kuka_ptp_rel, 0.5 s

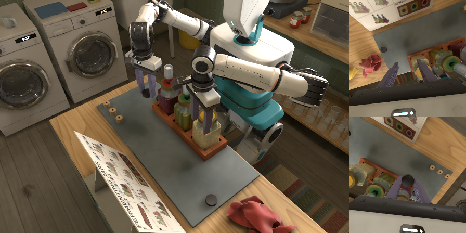R joints 125 16 -103 68 -58 100 -149, 502 -95 1116, 1 0 -100, 34 -94 1, 41. L joints 131 32 -105 83 -56 102 -140, 456 173 1131, -1 0 -100, -18 -98 1, 67. Torso joints 314. Base. Camera 887 641 1824, -40 -57 -72, -80 60 -3

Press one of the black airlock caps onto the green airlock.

R: PTP_REL {A1 10.56, A2 -6.78, A3 6.72, A4 2.46, A5 10.65, A6 5.33, A7 13.86}
R: GRIP(31.6)
L: PTP_REL {A1 -6.71, A2 10.24, A3 -5.60, A4 -4.22, A5 -9.58, A6 -3.64, A7 -16.19}
SET_torso({t1 -1.2})
